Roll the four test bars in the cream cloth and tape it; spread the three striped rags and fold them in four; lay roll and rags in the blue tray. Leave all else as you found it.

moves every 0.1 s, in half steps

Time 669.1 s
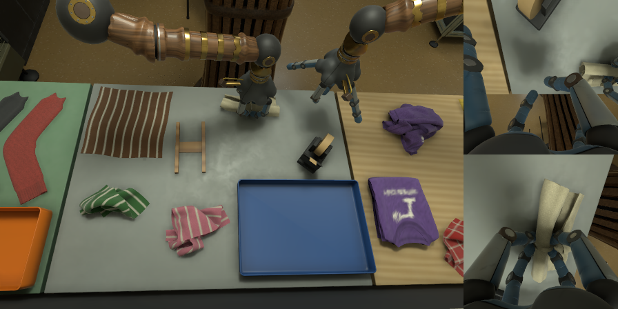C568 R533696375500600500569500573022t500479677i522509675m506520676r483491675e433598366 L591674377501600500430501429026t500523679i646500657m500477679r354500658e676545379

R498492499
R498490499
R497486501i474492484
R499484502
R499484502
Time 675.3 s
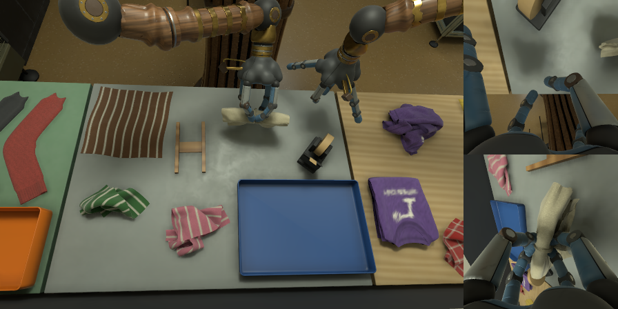C568 R533672352501576435569546555019t500481676i521509675m505520676r485491674e441590357 L591674377501600500430501429026t500523679i646500657m500477679r354500658e676545379

R498498473492500499500
R497498471489500500500
R498498469487500499500
R499500471486500498500
R498500478485500500500t500518489
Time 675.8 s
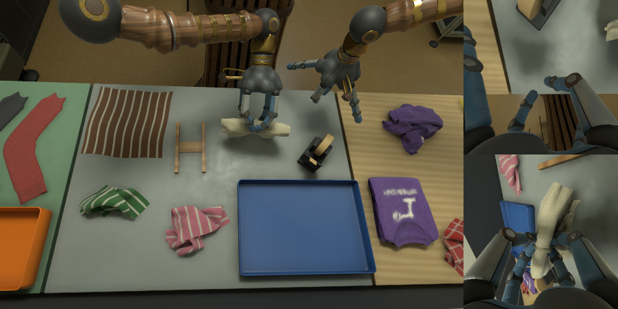C568 R533672343501570429569551551019t500481676i521509675m505520676r485491674e442589356 L591674377501600500430501429026t500523679i646500657m500477679r354500658e676545379

R499502487485500500500
R499508491486500498500
R498516495487500499500
R497524497489500500500
R497528501491500501500
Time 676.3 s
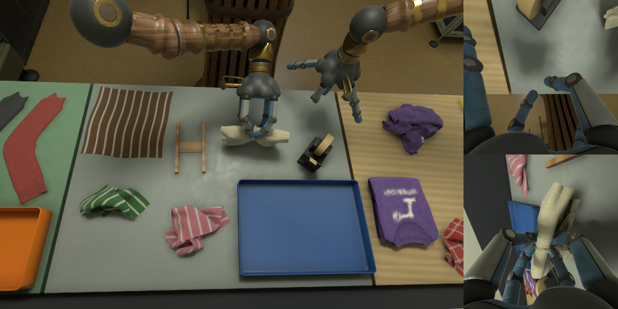C568 R533676339501560420569557544019t500481676i521509675m505520676r485491674e445592357 L591674377501600500430501429026t500523679i646500657m500477679r354500658e676545379

R499526508
R499520513501500498500
R497518518504500500500e506506502
R497518523
R498516525503500499500
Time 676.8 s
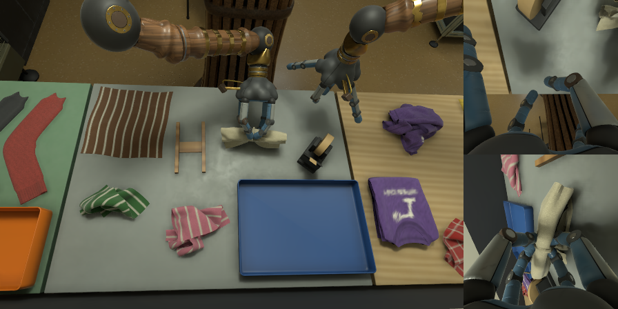C568 R533683342501560420569557544019t500481676i521509675m505520676r485491674e448596359 L591674377501600500430501429026t500523679i646500657m500477679r354500658e676545379

R498514525504500500500
R498508525511500500500
R498506525517500501500
R499504523520500500500
R499504523520500500500
